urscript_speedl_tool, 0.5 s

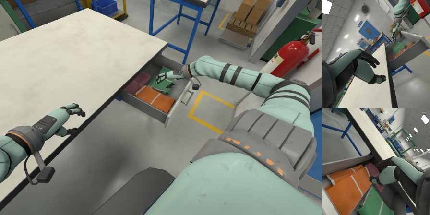R 87 493 464, -21 98 6, -96 -21 20, 44, tips 17 33 104, 18 89 104, 4 90 105. L -206 387 187, 12 91 41, -27 42 -86, 35, tips 13 -15 105, 17 -63 106, 3 -63 106. Base. Head -43 49. Camera 1309, 10 83 55, 99 -12 0

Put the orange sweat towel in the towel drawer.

speedl(in_tool([-0.001, 0.019, 0.020, 0.20, 0.14, -0.58]), a=5) # right
rq_move(118) # right
set_thumb([0.000, 0.000, 0.000]) # right
set_index([0.000, 0.000, 0.000]) # right
set_middle([0.000, 0.000, 0.000]) # right
speedl(in_tool([0.000, 0.000, 0.000, 0.00, 0.00, 0.00]), a=5) # left
rq_move(143) # left
set_thumb([0.000, 0.000, 0.000]) # left
set_index([0.000, 0.000, 0.000]) # left
set_middle([0.000, 0.000, 0.000]) # left
set_base([0.000, 0.000, 0.000])
set_head([0.00, 0.00])
